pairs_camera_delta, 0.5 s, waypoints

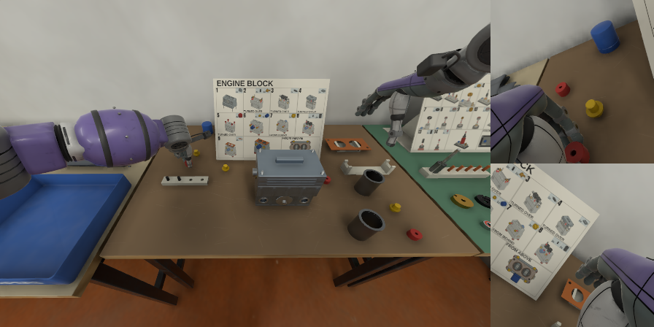R 319 -93 406, 0 71 70, 0 -70 71, 96, tips 15 -20 119, 21 113 120, 4 114 121, -12 115 117. L -217 -8 624, 1 71 70, 50 60 -62, 19, tips 15 -28 124, 24 -62 126, 6 -62 125, -10 -41 59. Base. Head 0 45. Camera 1265, 0 -71 -71

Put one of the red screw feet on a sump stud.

R: thumb thumb_x=+0 thumb_y=+1 thumb_z=+0 index index_x=+0 index_y=+0 index_z=-1 middle middle_x=+0 middle_y=-1 middle_z=+0 ring ring_x=+0 ring_y=+0 ring_z=+0 | L: position x=+0 y=-6 z=-6 rotation rx=-0.1 ry=-0.1 rz=+0.0 grip=-15 thumb thumb_x=+3 thumb_y=-19 thumb_z=-6 index index_x=-2 index_y=+11 index_z=-4 middle middle_x=+0 middle_y=+6 middle_z=-2 ring ring_x=+0 ring_y=-2 ring_z=-4 | head pan=+0.0 tilt=-0.1
